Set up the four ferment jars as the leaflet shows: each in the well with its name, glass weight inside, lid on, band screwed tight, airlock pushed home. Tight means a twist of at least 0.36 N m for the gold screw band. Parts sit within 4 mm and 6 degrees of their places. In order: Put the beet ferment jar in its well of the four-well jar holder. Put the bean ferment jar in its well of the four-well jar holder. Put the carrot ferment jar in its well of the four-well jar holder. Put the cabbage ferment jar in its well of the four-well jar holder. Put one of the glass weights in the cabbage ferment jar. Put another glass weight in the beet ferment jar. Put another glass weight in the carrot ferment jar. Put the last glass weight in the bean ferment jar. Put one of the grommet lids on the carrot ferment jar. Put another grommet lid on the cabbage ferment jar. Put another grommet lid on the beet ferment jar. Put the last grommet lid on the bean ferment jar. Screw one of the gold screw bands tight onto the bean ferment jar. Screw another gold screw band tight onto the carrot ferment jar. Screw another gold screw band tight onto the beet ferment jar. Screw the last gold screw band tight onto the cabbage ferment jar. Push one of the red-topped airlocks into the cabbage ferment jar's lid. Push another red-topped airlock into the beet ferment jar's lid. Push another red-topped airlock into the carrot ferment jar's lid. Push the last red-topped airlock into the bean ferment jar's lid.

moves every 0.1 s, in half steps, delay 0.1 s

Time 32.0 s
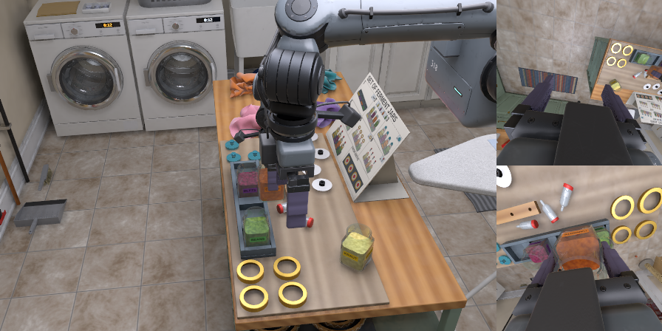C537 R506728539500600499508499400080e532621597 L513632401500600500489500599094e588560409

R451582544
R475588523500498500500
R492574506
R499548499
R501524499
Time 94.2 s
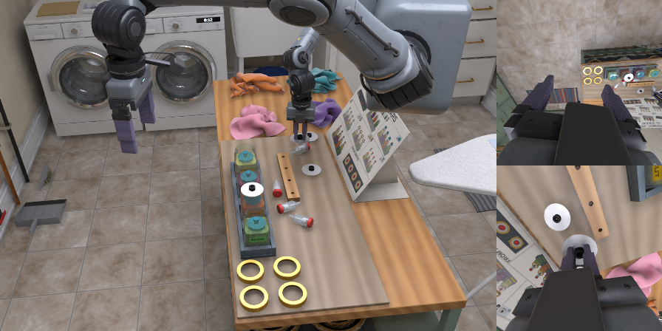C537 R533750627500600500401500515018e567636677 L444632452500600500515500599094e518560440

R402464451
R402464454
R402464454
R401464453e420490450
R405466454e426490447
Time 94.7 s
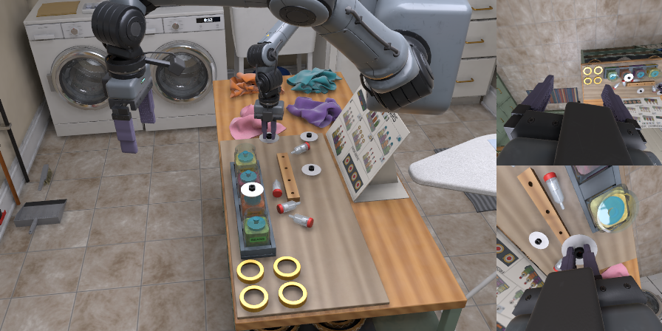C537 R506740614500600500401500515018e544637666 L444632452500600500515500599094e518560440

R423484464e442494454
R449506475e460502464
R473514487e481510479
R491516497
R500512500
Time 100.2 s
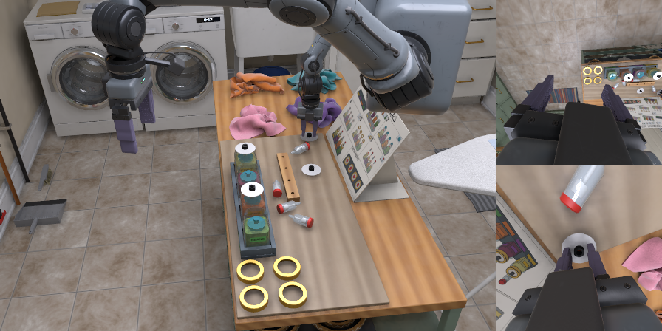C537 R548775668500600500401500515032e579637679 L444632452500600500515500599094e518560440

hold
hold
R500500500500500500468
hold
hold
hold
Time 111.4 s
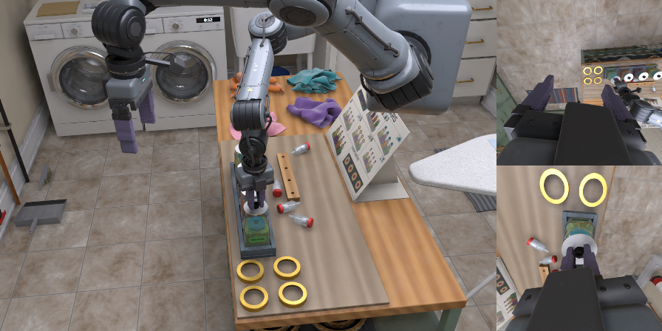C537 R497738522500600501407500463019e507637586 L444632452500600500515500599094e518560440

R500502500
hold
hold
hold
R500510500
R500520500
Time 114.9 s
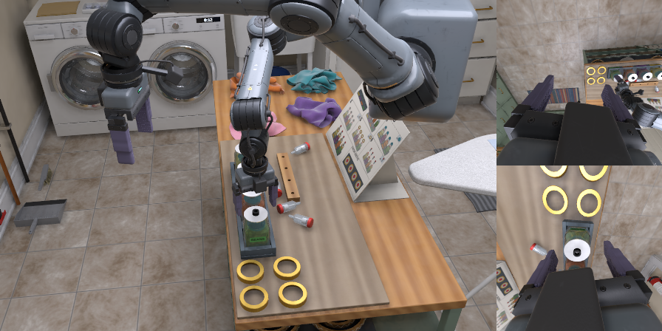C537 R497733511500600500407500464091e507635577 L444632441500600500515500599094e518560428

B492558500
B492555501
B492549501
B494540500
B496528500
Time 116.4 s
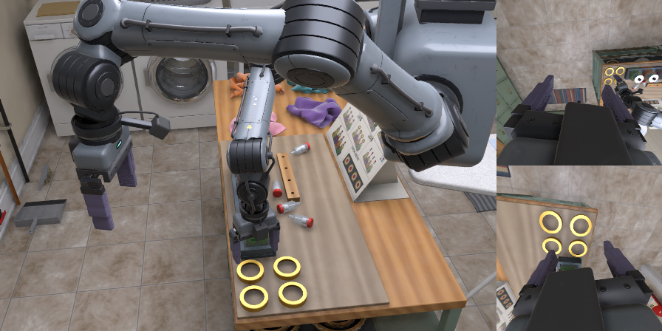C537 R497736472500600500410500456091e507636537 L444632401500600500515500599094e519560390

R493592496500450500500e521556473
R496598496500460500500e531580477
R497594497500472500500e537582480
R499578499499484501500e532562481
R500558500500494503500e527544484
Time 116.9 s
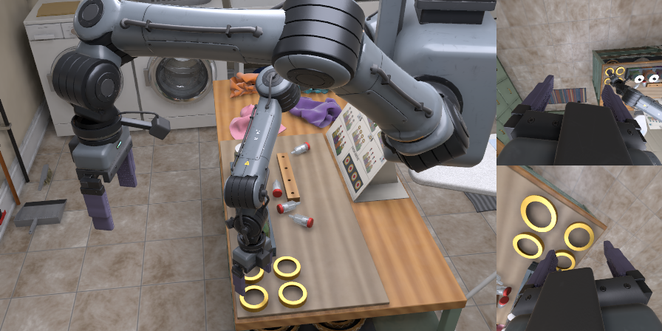C537 R495761470501600500436501424091e514652529 L444632401500600500515500599094e519560390

R499536501e520530491
R500516500500500500500e510518499
R500504500
hold
hold
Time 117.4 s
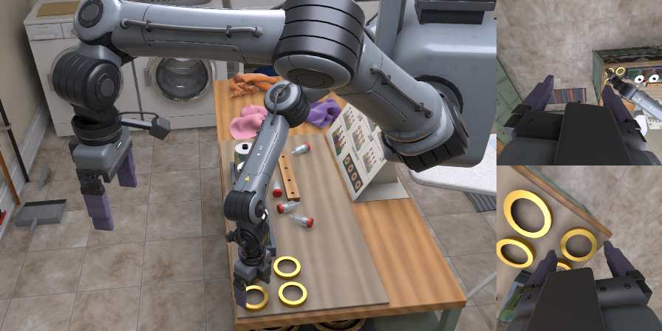C537 R495770470500600500438500422091e518659527 L444632401500600500515500599094e519560390

hold
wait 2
R499512501
R499524501
R503534500
R501536499
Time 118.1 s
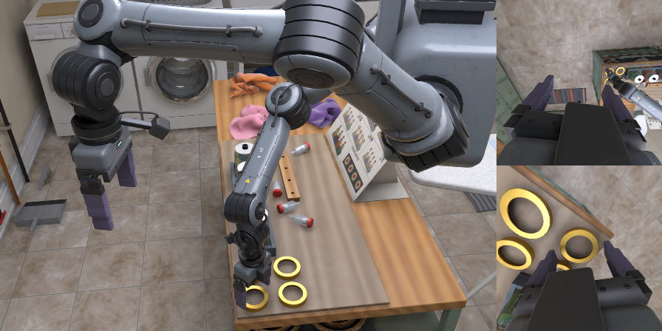C537 R495772471500600500438500422091e519661526 L444632401500600500515500599094e519560390

R500522500
hold
hold
R499500501
R500500500500500500460
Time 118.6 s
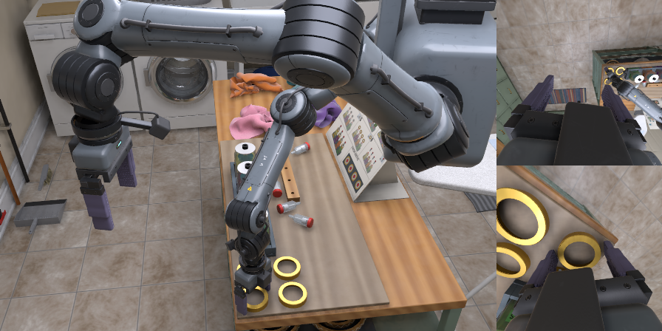C537 R495777470500600500438500422091e522663523 L444632401500600500515500599094e519560390

R500500500500500500460
R500500500500500500460
hold
R500500500500500500460
R500500500500500500490
R500500500500500500490
R500500500500500500490
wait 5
R501460504500496500500
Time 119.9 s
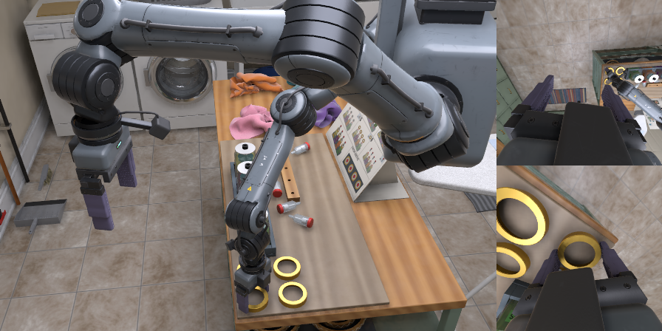C537 R495777470500600500438500422077e522663523 L444632401500600500515500599094e519560390

R500416511500486500500
R496396533500464500500
R502396552501440499500
R503408571501418499500
R502428583500402497500e467412582
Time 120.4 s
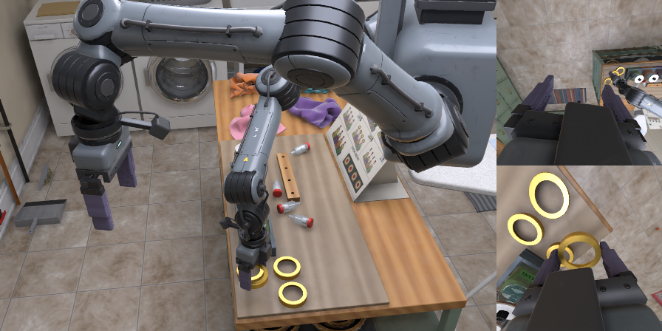C537 R495757477499600500461500408077e511650539 L444632401500600500515500599094e519560390

R505444589500396497500e477414578
R506454590501396499500e488422575
R505458589501396499500e495422568
R504458588501396499500
R504458588499396499500e509438571
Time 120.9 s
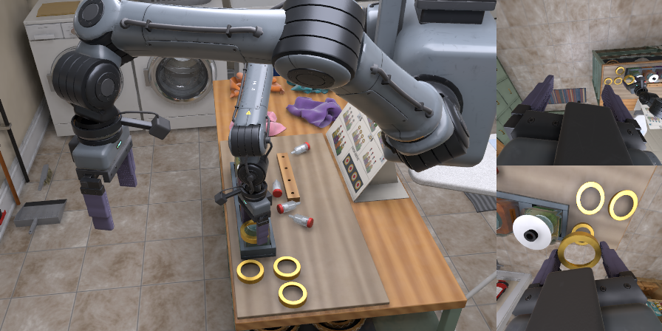C537 R496741501500600500554501416077e506628560 L444632401500600500515500599094e519560389

R505466583499400499500e518458576
R503498568501420499500e520498562
R502530544501448499500e517538545
R502534521500474500500e513544527
R501522507e506528508
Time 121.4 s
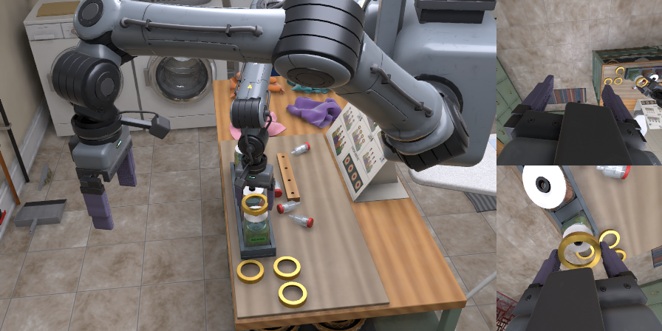C537 R497737521500600500598500481077e510622577 L444632401500600500515500599094e519560389

R499510499e501510501
R499506499e500508497
hold
hold
hold
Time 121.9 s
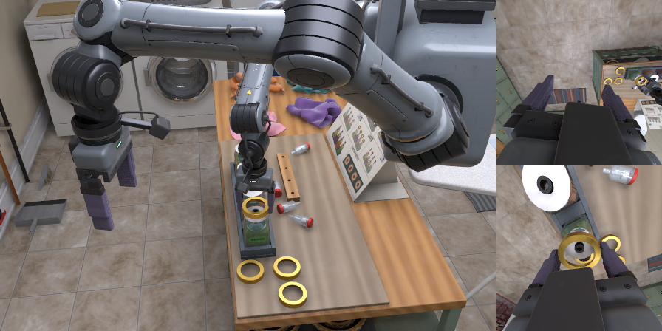C537 R497741521500600500599500485077e511626578 L444632401500600500515500599094e519560389

R501510501
R501522501
R501524501
R500518500
R500516500
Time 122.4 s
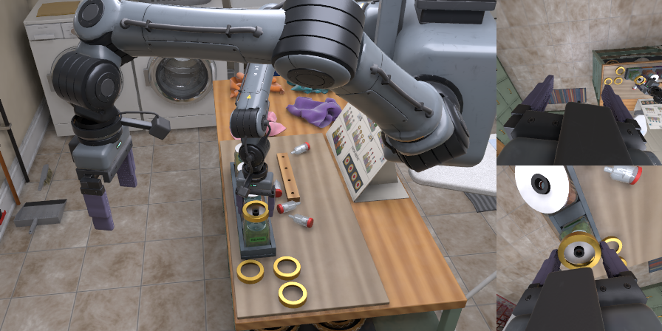C537 R497745522500600500599500485077e511628578 L444632401500600500515500599094e519560389

R500514500
R500508500
hold
hold
R500502500500522500500
R500504500500550500500
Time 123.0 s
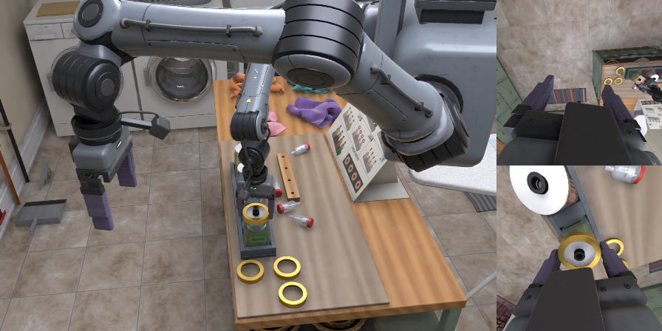C537 R497747522500600500599500485077e511630577 L444632401500600500515500599094e519560389

R500504500500576500500
R500504500500596500500
R500504500500606500500
R500504500500608500500e513528513
R500504500500608500500
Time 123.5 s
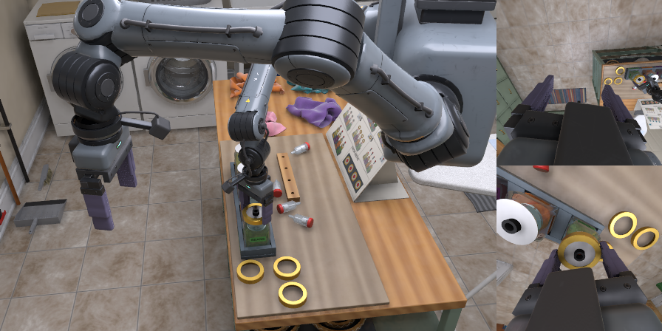C537 R497747522500600500562500422077e514637581 L444632401500600500515500599094e519560389

R500504500500608500500
R500504500500608500500
R501504499500606500500
R501504499500606500500
R500504500500608500500e513524504
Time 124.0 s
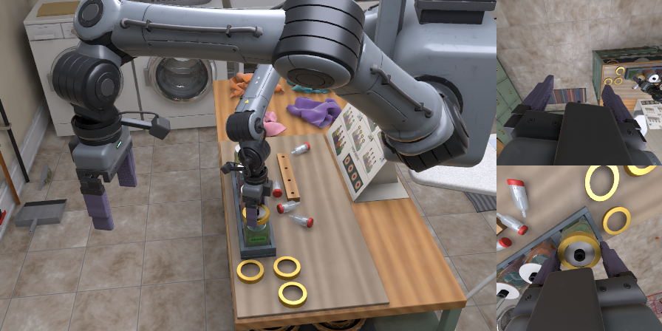C537 R497747522500600500465500406077e518645584 L444632401500600500515500599094e519560390

R500504500500608500500
R501504499500608500500
R501504499500608500500e510520501
R500504500500606500500e501504499
R500504500500606500500
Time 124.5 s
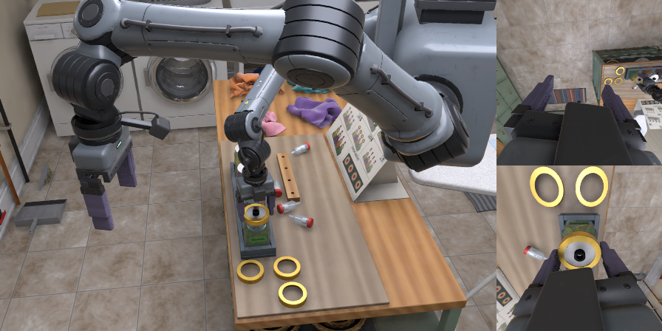C537 R497747522500600500402500481077e521651585 L444632401500600500515500599094e519560389

R500504500500608500500e500502497
R500504500500608500500
R501504499500608500500e497498497
R501504499500608500500
R500504500500608500500e507514499
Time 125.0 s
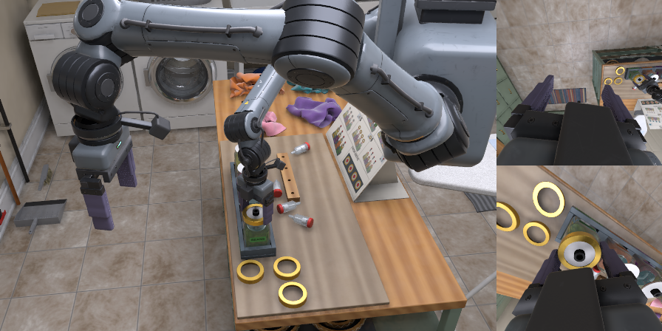C537 R497748522500600500433500574077e521652585 L444632401500600500515500599094e519560389

R500504500500606500500
R500504500500600500500
R500504500500562500500
R500504500500522500500
hold
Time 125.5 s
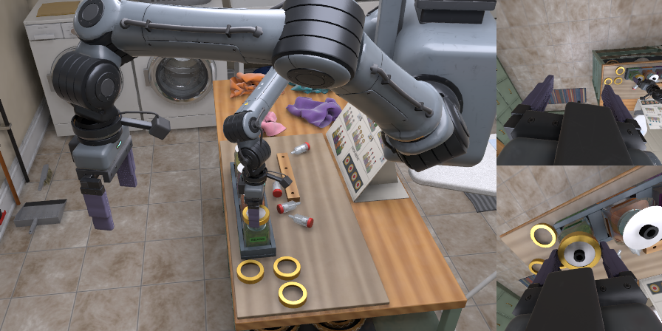C537 R497748522500600500513500599077e524656586 L444632401500600500515500599094e519560389

hold
R500500500
hold
hold
hold
R500500500500500500511
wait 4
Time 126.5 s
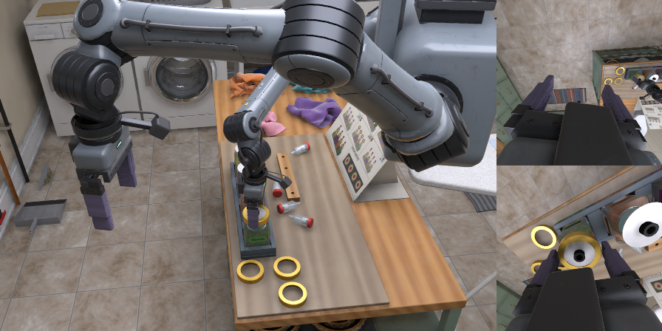C537 R497748522500600500515500599088e524656586 L444632401500600500515500599094e519560389

hold
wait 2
R500502500500468500500
R500502500500436500500e483474497
R500502500500418500500e476460496
R499500501500406500500
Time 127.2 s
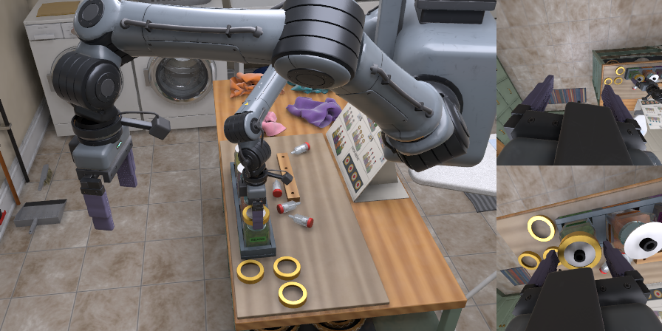C537 R497748522500600500483500599088e523654585 L444632401500600500515500599094e519560389

R500498500500402500500
R501498499500400500500e483470494
R500500500500400500500
R500500500500400500500
R501500501500400500500
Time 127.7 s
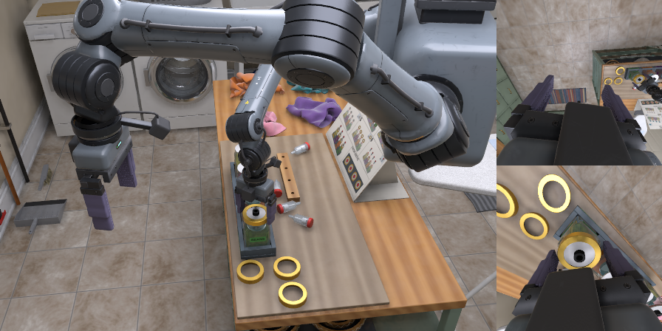C537 R497748522500600500410500543088e518645584 L444632401500600500515500599094e519560389

R499500501500402500500
R500500500500402500500
R500500500500400500500
R500500500500400500500
R500500500500400500500
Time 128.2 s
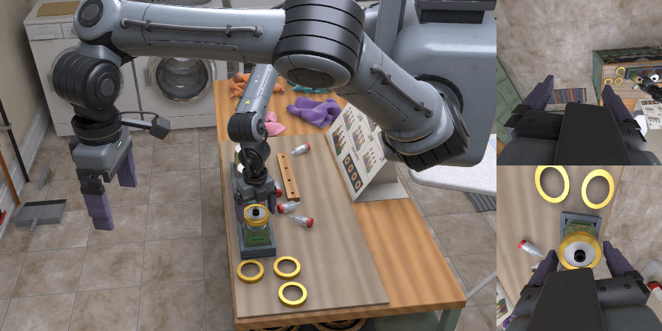C537 R497748522500600500419500442088e514638581 L444632401500600500515500599094e519560389

R500498500500402500500
R500498500500402500500e484466482
R500500500500400500500
R499500499500400500500e490480485
R500500500500402500500e500500500
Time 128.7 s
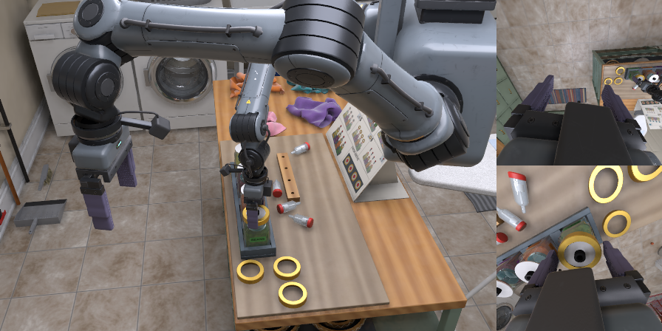C537 R497748522500600500492500400088e511632578 L444632401500600500515500599094e519560389

R500500500500408500500
R500500500500444500500
R499500499500480500500
hold
hold
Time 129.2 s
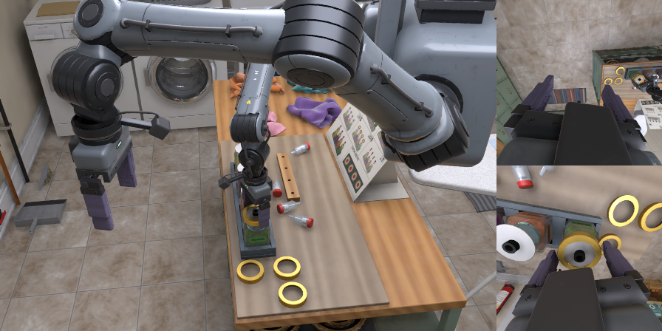C537 R497748522500600500545500411088e510630576 L444632401500600500515500599094e519560389

R500500500500502500460
R500500500500502500460
R500500500500500500460
R500500500500500500460
R500500500500500500490
R500500500500500500490
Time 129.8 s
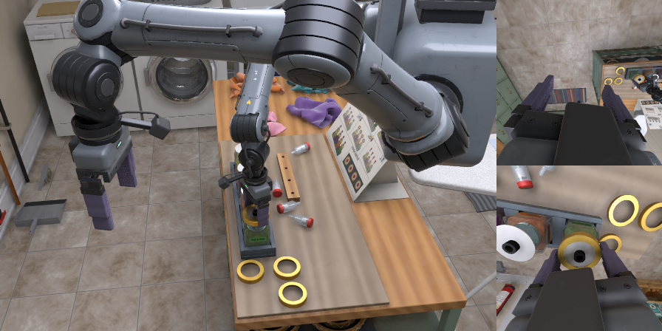C537 R497748522500600500544500410076e510630576 L444632401500600500515500599094e519560389

R500500500500500500490
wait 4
R500500500500524500500
R500500500500550500500
R500502500500572500500
R500502500500592500500
R500502500500600500500
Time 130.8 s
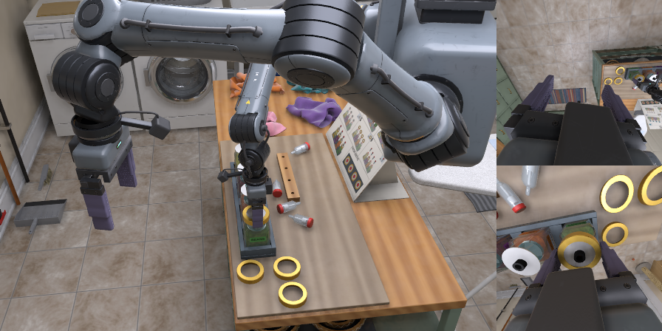C537 R497748522500600500502500400076e512633578 L444632401500600500515500599094e519560389

R500502500500600500500
R500502500500600500500
R500502500500600500500e513526510
R500502500500600500500
R500502500500600500500
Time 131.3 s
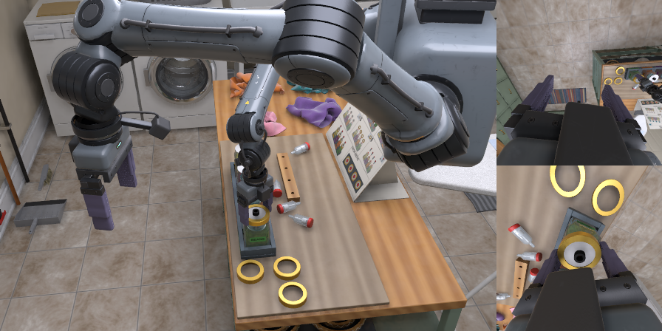C537 R497748522500600500419500442076e516642583 L444632401500600500515500599094e519560389

R500502500500600500500
R500502500500600500500e513524504
R500502500500600500500
R500502500500602500500
R500502500500602500500
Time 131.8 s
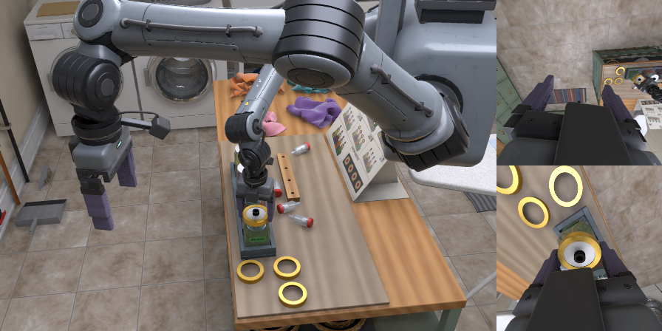C537 R497748522500600500406500534076e520649585 L444632401500600500515500599094e519560389

R500502500500594500500e510518501
R500502500500566500500
R500502500500538500500
R500502500500526500500e497494500
R500502500500522500500e490484499
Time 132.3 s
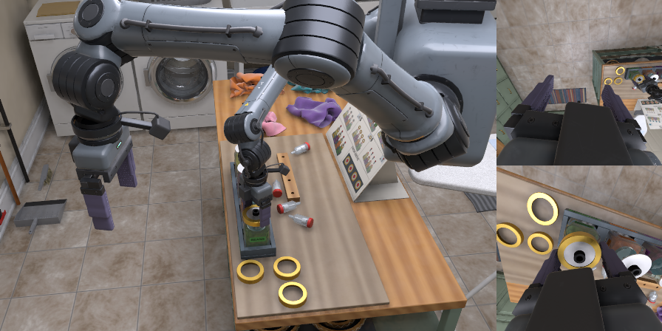C537 R497749522500600500446500584076e523654585 L444632401500600500515500599094e519560389

R500500500500522500500
R500500500500522500500
R500500500500522500500
R500500500500522500500
R500500500500522500500
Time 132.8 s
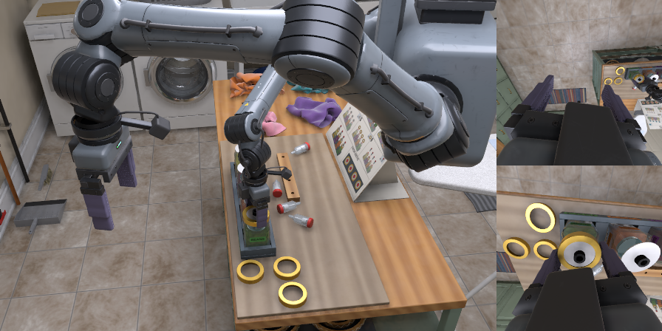C537 R497749522500600500465500594076e522653585 L444632401500600500515500599094e519560389

R500500500500524500500
R500500500500524500500
R500500500500524500500
R500500500500528500500
R500500500500494500500
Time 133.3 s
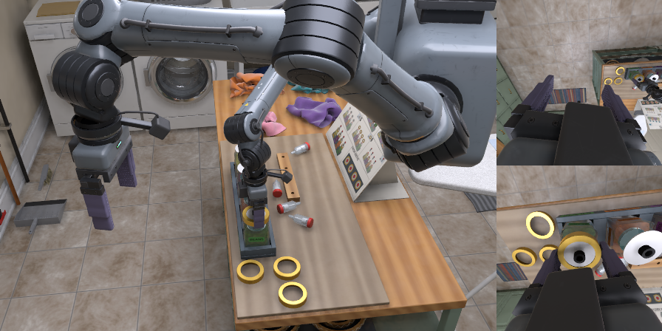C537 R497749522500600500482500598076e523654585 L444632401500600500515500599094e519560389

hold
hold
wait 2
R497500500500500500515
hold
hold
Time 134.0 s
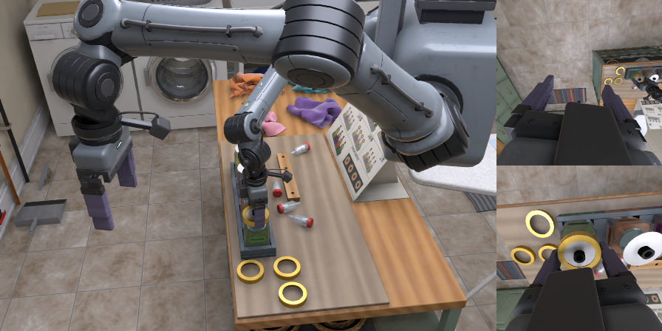C537 R497749522500600500478500598076e523654585 L444632401500600500515500599094e519560389

hold
hold
hold
hold
hold
R501484499e492480503
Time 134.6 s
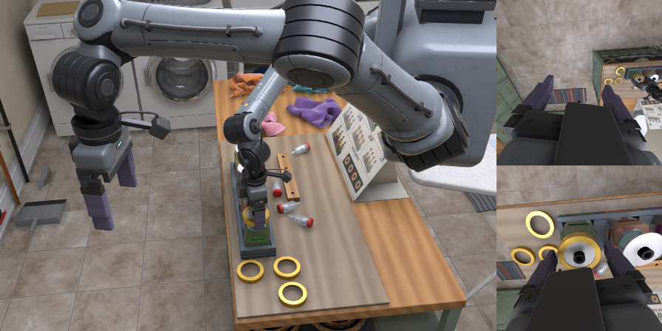C537 R497749522500600500478500598091e523654585 L444632401500600500515500599094e519560389

R504466496500496500500e480458503
R510444479500478500500e463434489
R522434452500454500500e452422466
R536468423500430500500e456454440
R549514405501412499500e464496411
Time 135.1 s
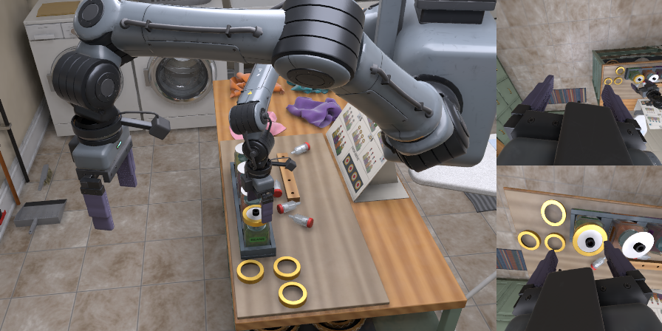C537 R500736514499600500454500589091e516641582 L444632401500600500515500599094e519560390

R556536395501404499500e472518397
R550540395500404500500e479518393
R549544399500406500500
R547552403500410500500e502532395
R542570418500424500500
